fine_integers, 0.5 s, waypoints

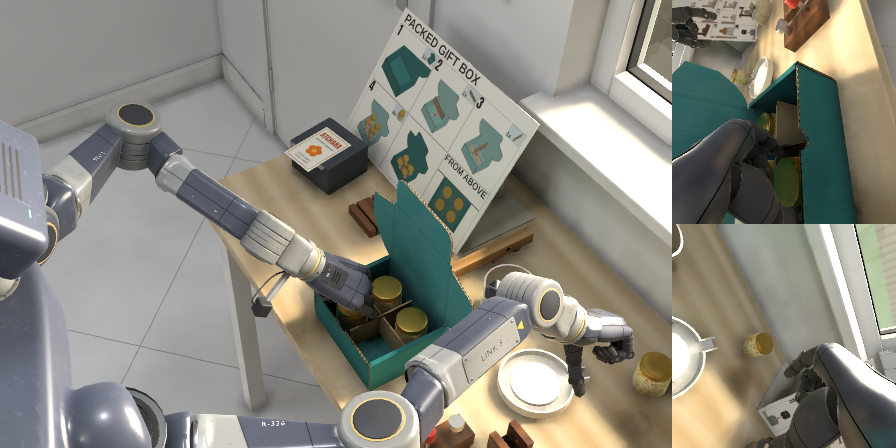R 762 -315 964, 7 -42 -91, 99 17 0, 51, tips 15 1 124, 15 92 125, 7 43 74, -10 40 66, -21 39 59. L 552 50 851, 36 23 -91, -53 85 0, 40, tips 15 -9 124, 15 -84 125, 6 -44 73, -10 -41 63, -22 -40 57. Base. Camera 60 -774 2104, 33 59 -74, 86 -50 -1
76177,-31549,96399,17970,21234,-3950,5134,1502,118,12441,1514,9182,12540,665,4322,7441,-982,4015,6603,-2148,3893,5937,55242,5018,85117,-7500,26128,1731,3995,1538,-886,12448,1502,-8387,12544,642,-4376,7345,-984,-4143,6337,-2176,-3972,5694,0,0,0

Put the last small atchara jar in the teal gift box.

76163,-31545,96422,17965,21229,-3959,5117,1508,111,12440,1517,9199,12538,666,4349,7399,-988,4003,6555,-2130,3901,5933,54739,5694,90215,-7749,26139,1692,2825,1539,-1989,12449,1503,-7191,12544,642,-4388,7412,-981,-4031,6638,-2075,-3873,5961,0,11,2
